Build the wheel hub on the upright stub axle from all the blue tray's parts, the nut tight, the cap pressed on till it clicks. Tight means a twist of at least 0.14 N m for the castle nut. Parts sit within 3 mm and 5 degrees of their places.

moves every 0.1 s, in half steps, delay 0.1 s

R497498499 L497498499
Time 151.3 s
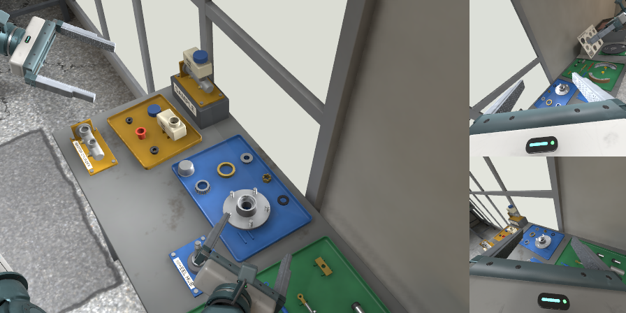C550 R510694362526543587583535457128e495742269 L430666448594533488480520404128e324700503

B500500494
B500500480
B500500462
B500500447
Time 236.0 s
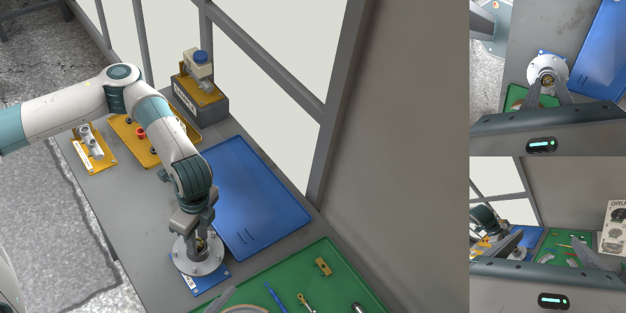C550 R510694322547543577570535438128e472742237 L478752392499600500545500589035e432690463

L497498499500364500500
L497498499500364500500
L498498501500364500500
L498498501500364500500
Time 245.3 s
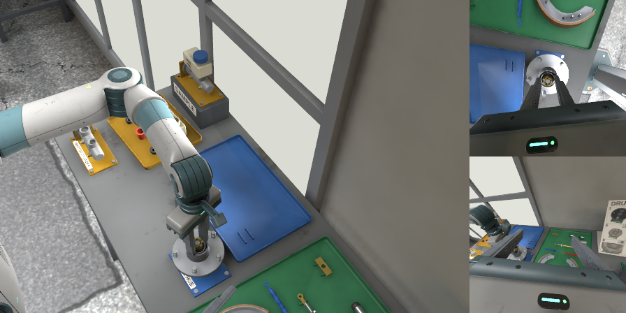C550 R510694322547543577570535438128e472742237 L478753391499600500443499418035e432693463

L497498499502364499500
L497498499499364498500e500502500
L498498501499364498500
L497498502500364500500
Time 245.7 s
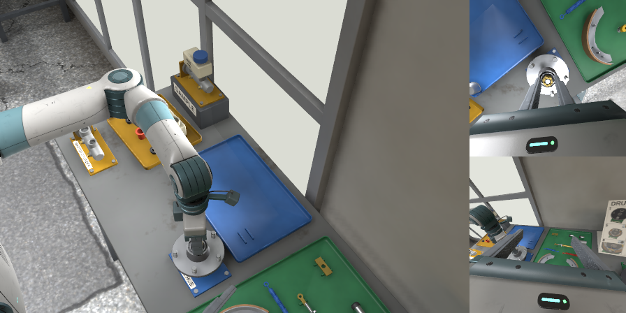C550 R510694322547543577570535438128e472742237 L478753391500600500518500402035e432694462

L497498502500362500500
L497498499500366500500
L497498499502380499500
L497498499500400500500
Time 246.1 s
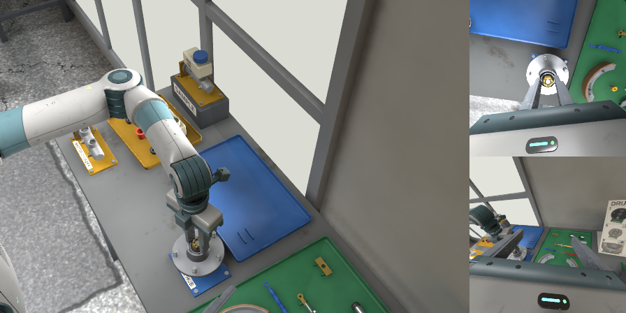C550 R510694322547543577570535438128e472742237 L478753391500600500582500443035e432694462

L497498502500434500500
L497498502
hold
hold
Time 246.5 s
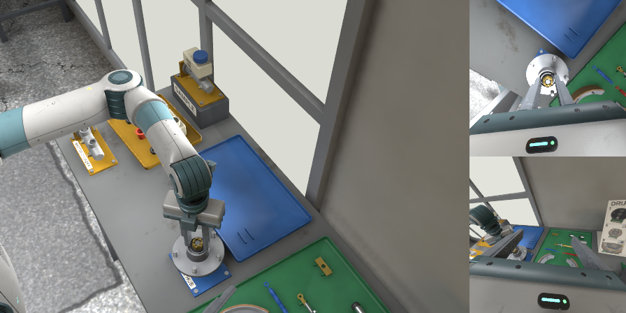C550 R510694322547543577570535438128e472742237 L478753392500600500597500476035e432695462

hold
L497498499500500500481
hold
hold
hold
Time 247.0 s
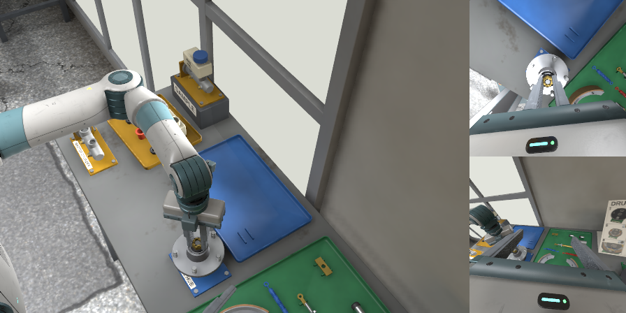C550 R510694322547543577570535438128e472742237 L478753391500600500597500477023e432695462

L496498501500506500500
L496498501500534500500
L496498501500568500490
L496498501500602500500
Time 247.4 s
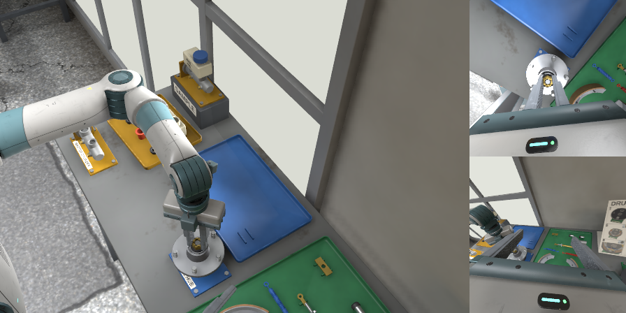C550 R510694322547543577570535438128e472742237 L478753391500600500593500462023e432695462

L496498501500624500500
L496498501500638500500
L496498501500642500500
L496498501500644500500
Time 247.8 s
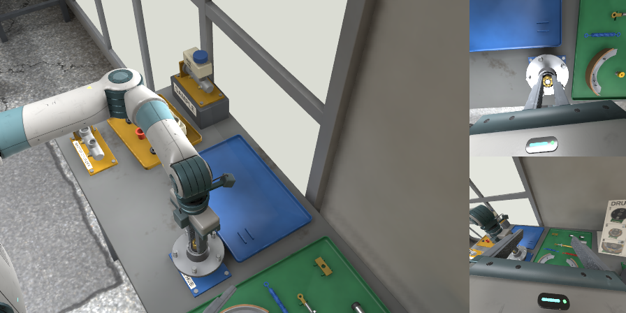C550 R511694322547543577570535438128e472742237 L478753391500600500552500415023e432694462

L496498501500644500500
L496498501500644500500
L496498501500644500500
L497498502500644500500
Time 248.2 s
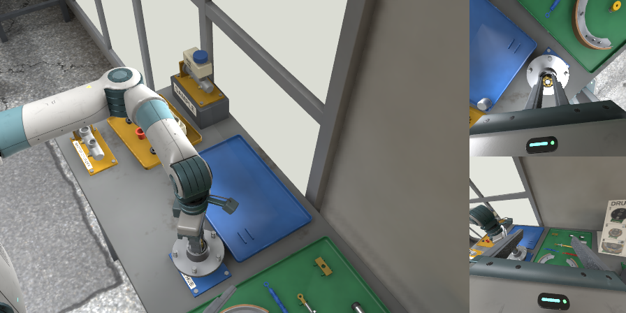C550 R510694322547543577570535438128e472742237 L478753391500600500473500404023e432693462

L497498502500646500500
L497498502500646500500
L497498502500644500500
L497498502500642500500
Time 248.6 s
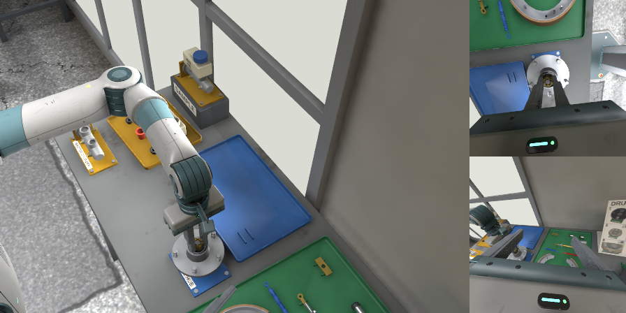C550 R510694322547543577570535438128e472742237 L478753391500600500411500455023e432692463

L497498502500642500500
L497498502500644500500
L497498502500644500500
L497498502500644500500
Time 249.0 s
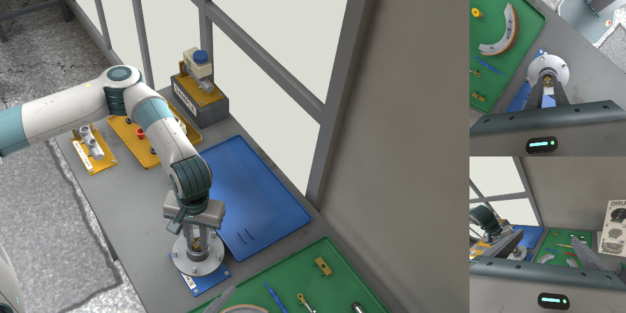C550 R510694322547543577570535438128e472742237 L478753391500600500406500535023e432692463

L497498502500640500500
L497498502500630500500
L497498502500616500500
L497498502500598500500
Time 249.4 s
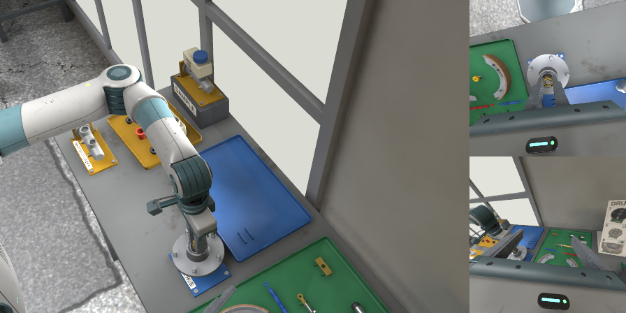C550 R510694322547543577570535438128e472742237 L478753391500600500459500591023e432691463

L497498502500582500500
L497498502500564500500
L497498502500548500500
L497498502500530500500
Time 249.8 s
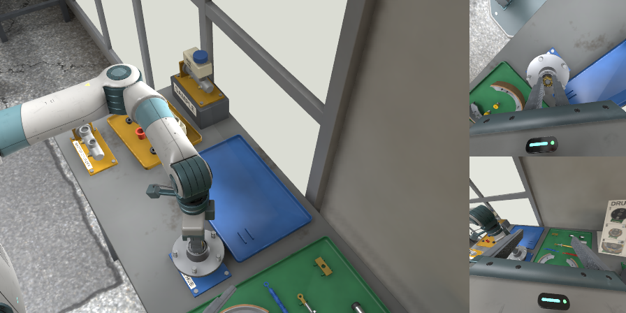C550 R510694322547543577570535438128e472742237 L478753391500600500503500600023e432691463

hold
hold
hold
hold
L497498502502504499533
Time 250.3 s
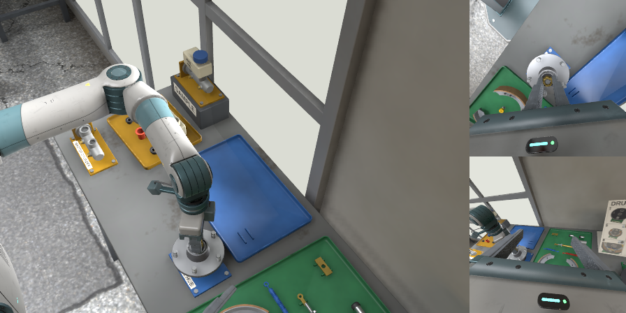C550 R510694322547543577570535438128e472742237 L478753391500600499510501599023e432691463

hold
hold
hold
L497492499500486500500
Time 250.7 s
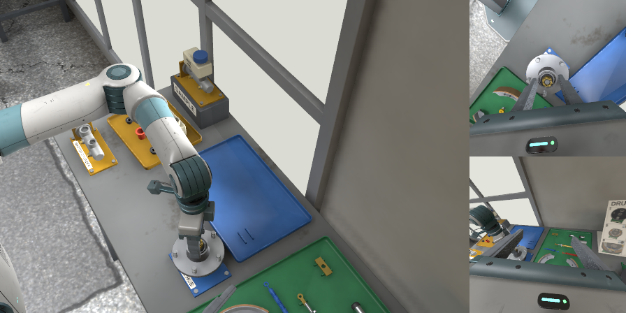C550 R510694322547543577570535438128e472742237 L478753392500600500512500599056e432691463

L497482499500458500500
L499466506498430497500
L498450516496410491500
L494446542493398486500
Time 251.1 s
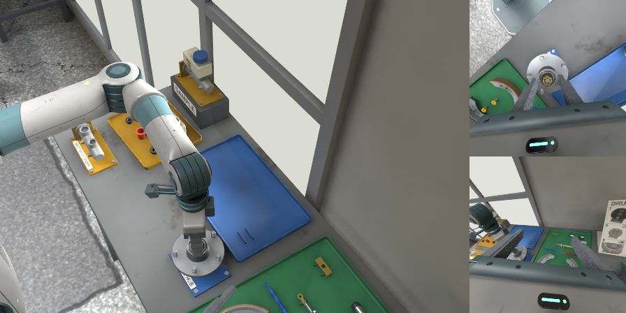C550 R510694322547543577570535438128e472742237 L478750392501600500487500599056e432690463

L487458578490394481500
L482478610487392480500
L478498627484394479500
L476514631481394482500
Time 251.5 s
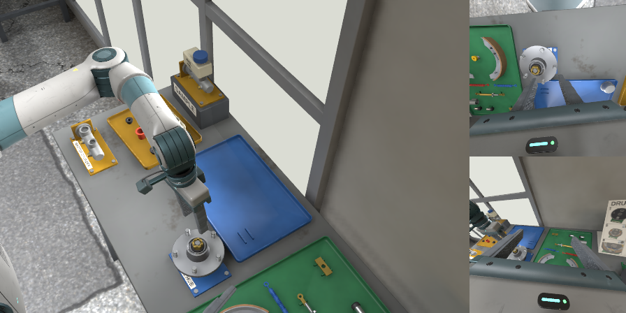C550 R510694322547543577570535438128e472742237 L477744405512599498433510574056e423687474

L479524629478396481500
L478532627473396482500
L478536627471396481500
L478540627467396483500
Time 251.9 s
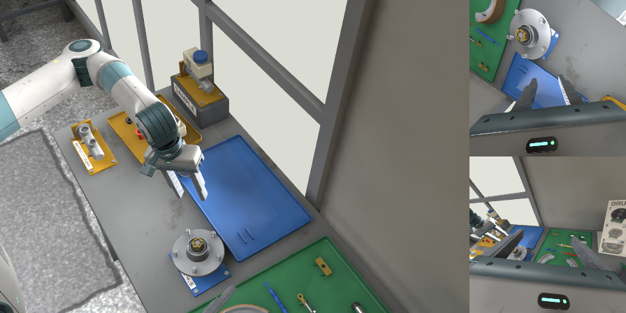C550 R510694322547543577570535438128e472742237 L474748426525597496405525521056e404693490

L478544627465398483500e365552560
L480546626461400485500
L479548624458402484500
L481548616456402484500
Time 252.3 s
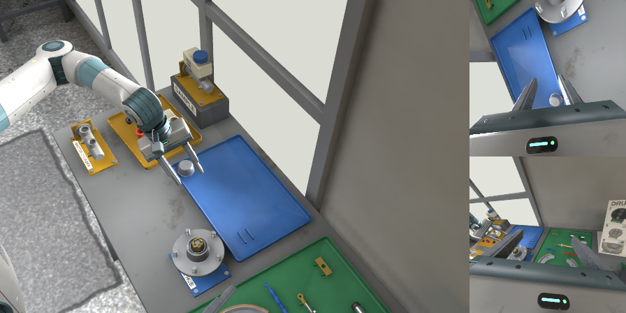C550 R510694322547543577570535438128e472742237 L470755447537593495414532459056e382702501

L482544603453404483500
L486538584450404485500
L490532564446406488500
L494524545453418490500
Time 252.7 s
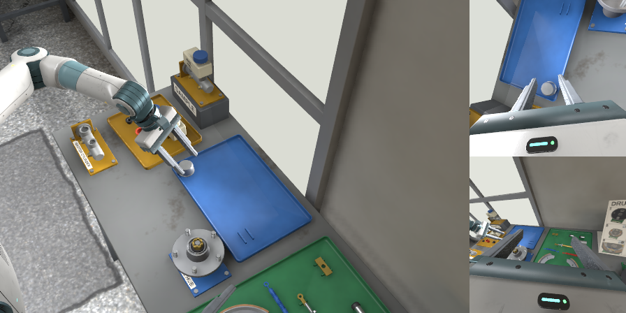C550 R510694323547543577570535438128e472742237 L468763464548587493453519414056e361710505

L496516527463438495500
L497508514477462498500
L498504504
hold
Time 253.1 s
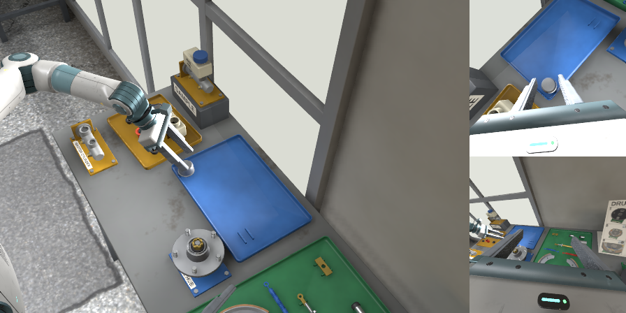C550 R510694323547543577570535438128e472742237 L467766468553585493486501401056e353715505

hold
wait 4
L498498497
hold
hold
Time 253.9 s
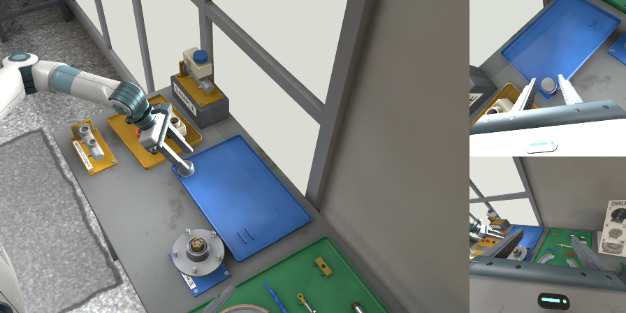C550 R510694323547543577570535438128e472742237 L467766468553585493487500401056e353715505

hold
L498514501e498502501
L498528501e497508499
L497538502e496512498
L498536501
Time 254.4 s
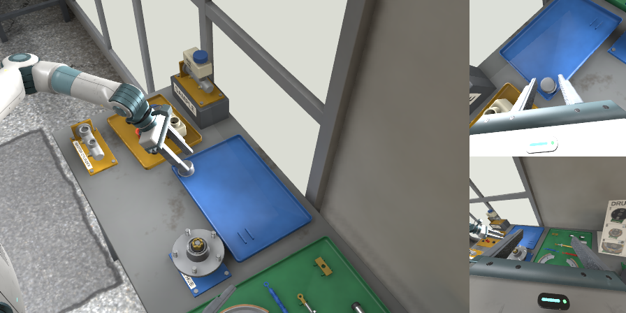C550 R510694323547543577570535438128e472742237 L467769468553584493487500401056e353716505

L497530499
L499520498
hold
hold
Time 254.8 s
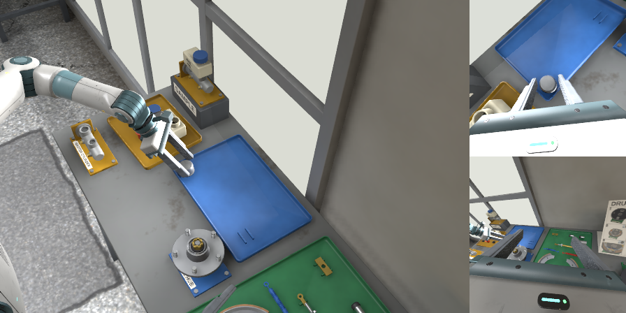C550 R510694323547543577570535438128e472742237 L467773468553585493487500401056e352718505

L498500501
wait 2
L497498499
L497498499499500498460
L497498499499500498460
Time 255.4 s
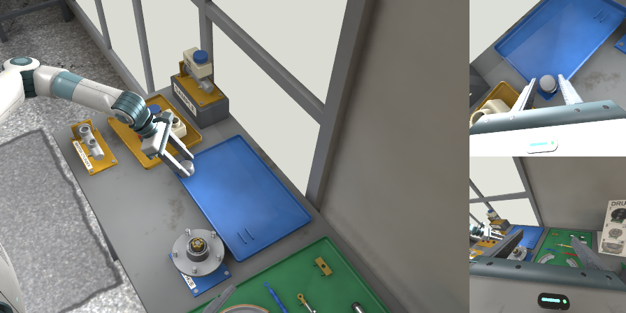C550 R510694323547543577570535438128e472742237 L467774468553585493487500401056e352718504

L497498499499500498460
L499498498500500500490
L499492498500500500490
L499482498500500500490
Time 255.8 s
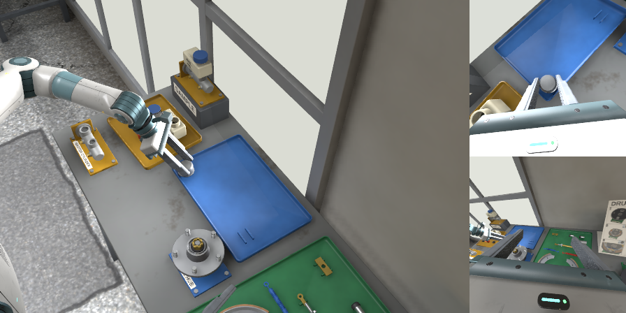C550 R510694323547543577570535438128e472742237 L467774468554584493487500401044e352718505

L499464496
L500446488502498499500
L503432465
L510426431
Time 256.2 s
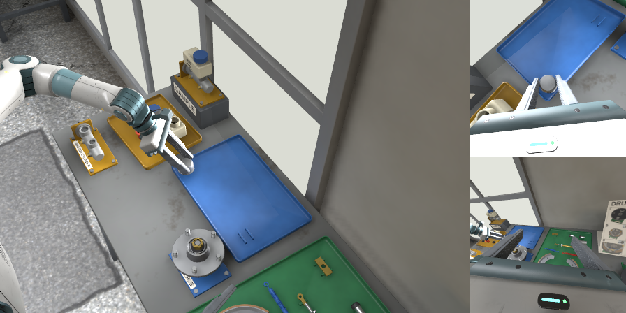C550 R510694323547543577570535438128e472742237 L467768467554584493488500401044e354716505

L516428401500498500500
L519430384e597492484
L518436375e610488478
L519440373500498500500
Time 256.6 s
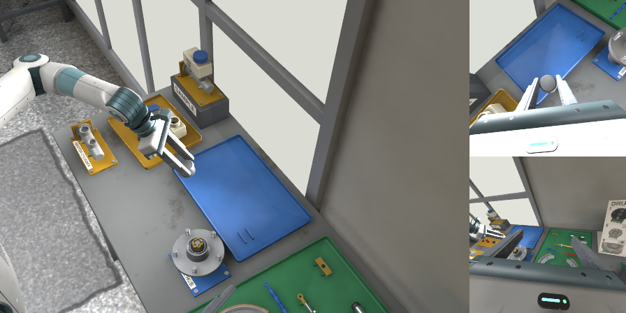C550 R510694323547543577570535438128e472742237 L470758454554584494489500401044e363715504

L519444373
L518446371
L520450370
L518452368498498501500
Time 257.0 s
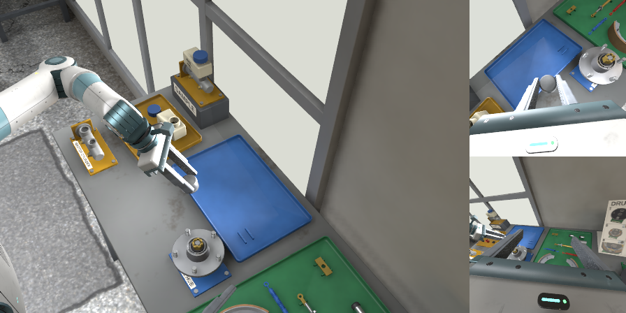C550 R510694322547543577570535438128e473742237 L473748433554584495490500401044e383713498

L518456368e632478425
L517462366e628476418
L519470373
L517482384499498498500
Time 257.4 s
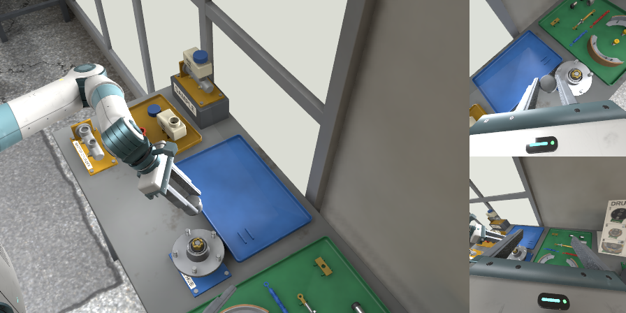C550 R510694322547543577570535438128e472742237 L477741411553584495491500400044e405710487

L512496406
L508510432
L503516457
L502518477
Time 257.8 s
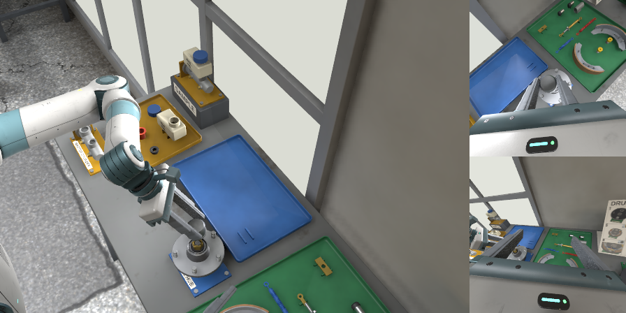C550 R511694322547543577570535438128e473742237 L480740394554584496492500400044e420709474

L499512491
hold
hold
hold
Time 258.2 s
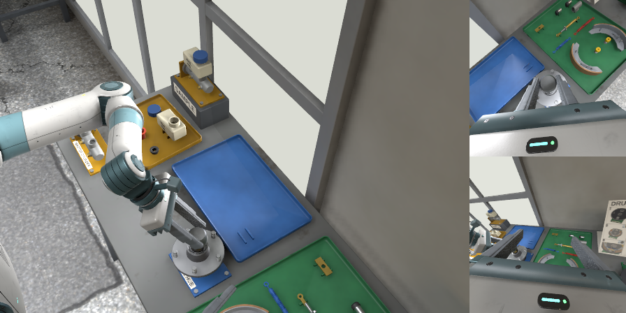C550 R510694322547543577570535438128e473742237 L481743391554584495492500400044e422712472

hold
hold
hold
L497498502
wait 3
L494506502
L494514502
L494522502
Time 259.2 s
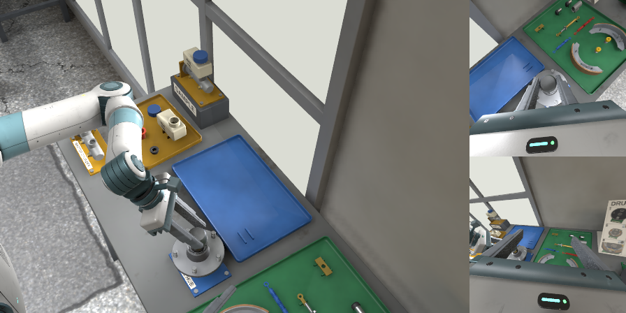C550 R510694322547543577570535438128e472742237 L480743391554584495492500400044e421712472

L496522501
L497522502
L497518502
L497514502
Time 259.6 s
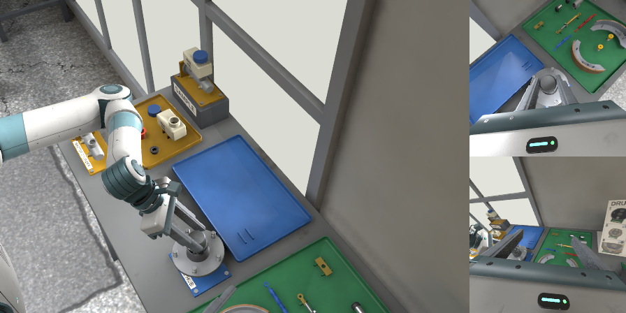C550 R510694322547543577570535438128e472742237 L480747391554584495492500400044e420715472

L497510499
L497506499
L497504499
L498504501
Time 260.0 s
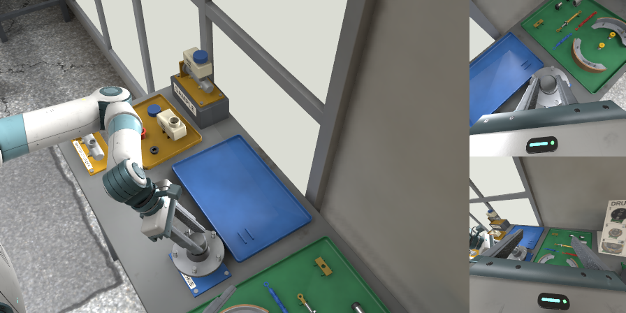C550 R510694322547543577570535438128e472742237 L480749391554584495492500400044e420716472

hold
L497504502
hold
L497504502501498502500
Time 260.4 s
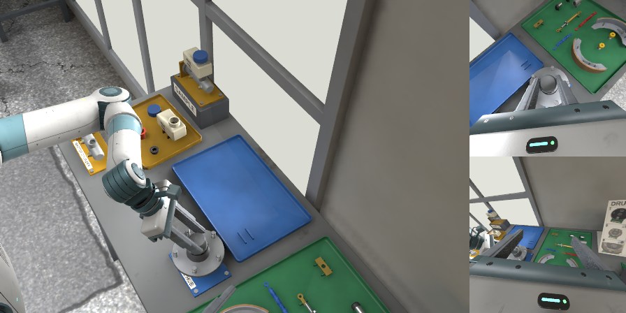C550 R510694322547543577570535438128e472742237 L480750391554584495492500400044e419717472

hold
hold
hold
L497506502
L497510502
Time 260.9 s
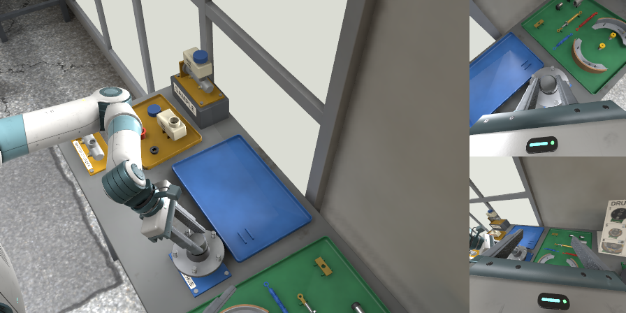C550 R510694322547543577570535438128e472742237 L480750391554584496493500400044e420717472

L497516502
L497520502
L498524501
L498528501
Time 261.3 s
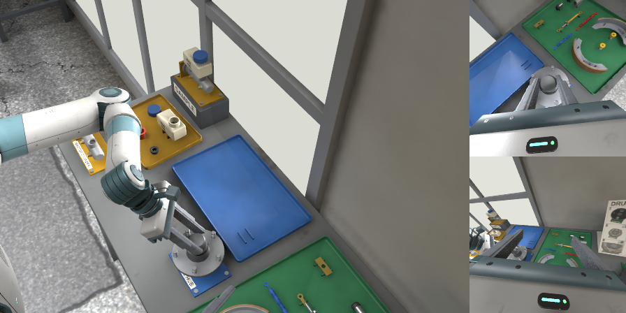C550 R510694322547543577570535438128e472742237 L480750391555583496493500400044e419717472

L498530501
L498530501
hold
L497524502
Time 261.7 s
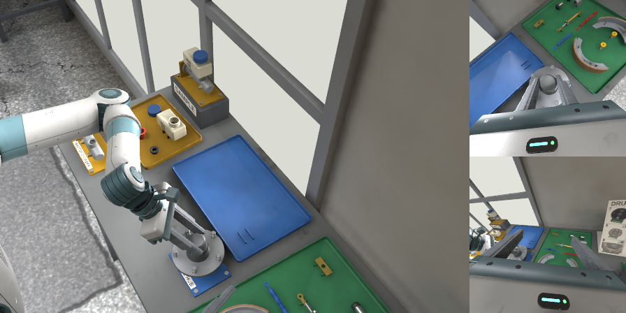C550 R510694322547543577570535438128e472742237 L480751391555583496492501400044e419718472

L497518502
L497510502
L497504502
L498498501
L498494501
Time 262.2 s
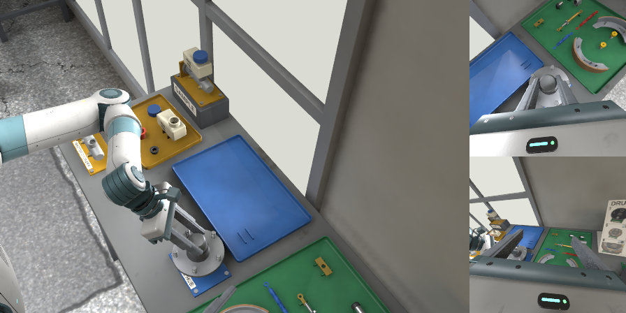C550 R511694322547543577570535438128e472742237 L480751391554584496492500400044e419718472

L498492501
L496490501
hold
L496496501
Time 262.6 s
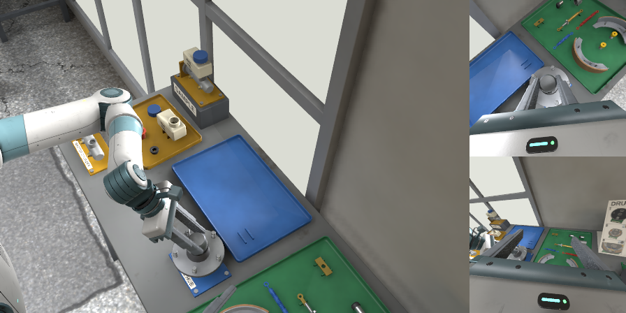C550 R510694322547543577570535438128e473742237 L480750391554584496493500400044e420717472

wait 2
L498504501
L497510499
L497516499
L496520501
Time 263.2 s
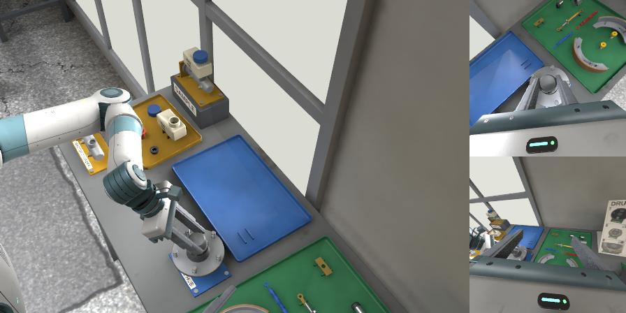C550 R510694322547543577570535438128e473742237 L480751391554584496493500400044e420717472

L496524501
L496528501
L496532501
L496534501
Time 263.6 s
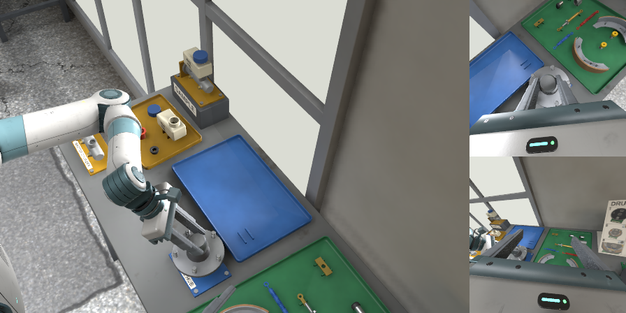C550 R510694322547543577570535438128e472742237 L480752391555583496493500400044e419719472

L496536501
L496532501
L496522501
L496510501e503494501
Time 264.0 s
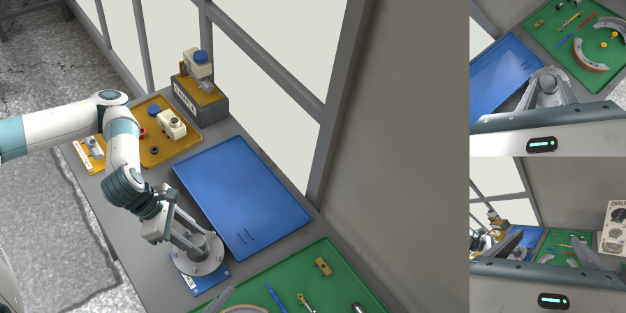C550 R510694322547543577570535438128e472742237 L480752391556583496492500400044e418720472

L496500501
L496492501
L496486501
L496484501
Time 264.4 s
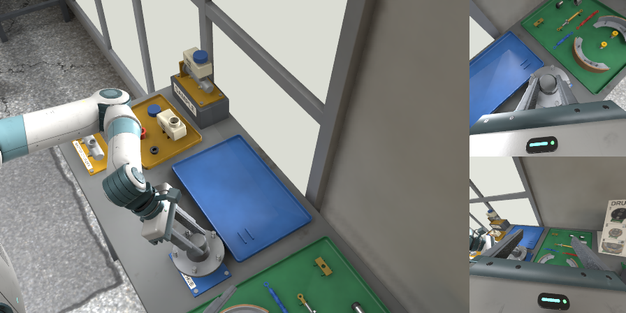C550 R511694322547543577570535438128e472742237 L480752391555584496492500400044e419718472

L496482501
hold
hold
hold
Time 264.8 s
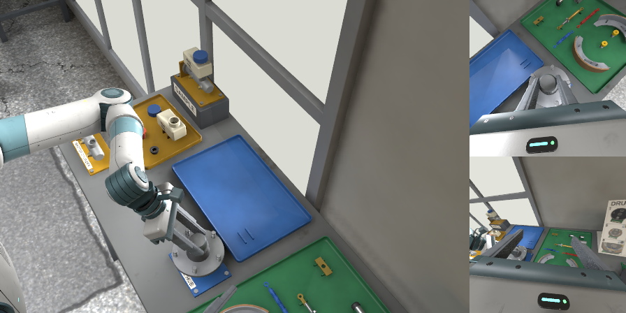C550 R511694322547543577570535438128e473742237 L480752391553585496493500400044e420717472

hold
hold
hold
hold
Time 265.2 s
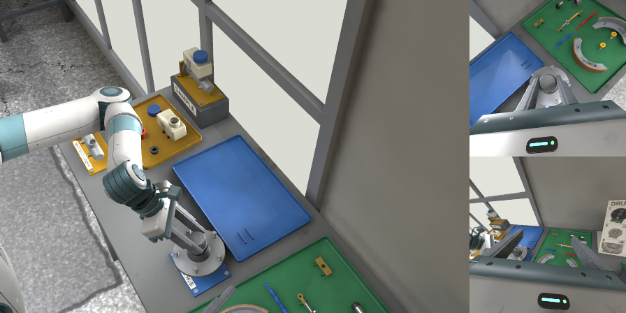C550 R510694322547543577570535438128e472742237 L480750391554584496493500400044e420716472

L496502501
hold
hold
hold
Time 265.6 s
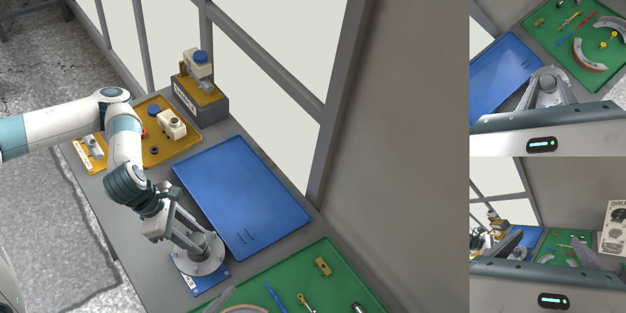C550 R510694322547543577570535438128e472742237 L480751391554584496493500400044e420717472

hold
L498500501
L498502501
L498504501
L497506502
L497506502
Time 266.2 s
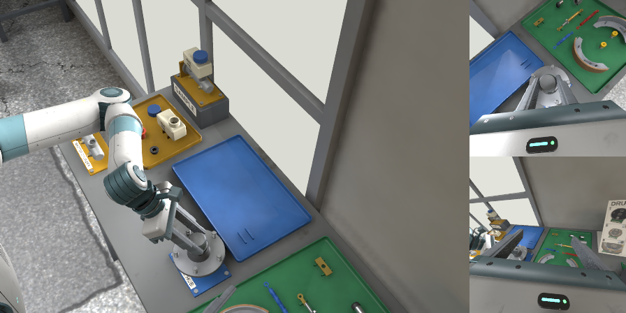C550 R510694322547543577570535438128e472742237 L480751391554584496493500400044e420717472

L497510502
L497514502
L497518502
L497518502
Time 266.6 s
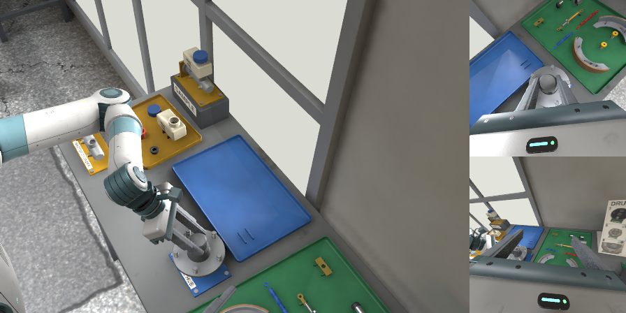C550 R510694322547543577570535438128e472742237 L481752391554584496493500400044e419718472

L497522502
L497526502
L497530502
hold
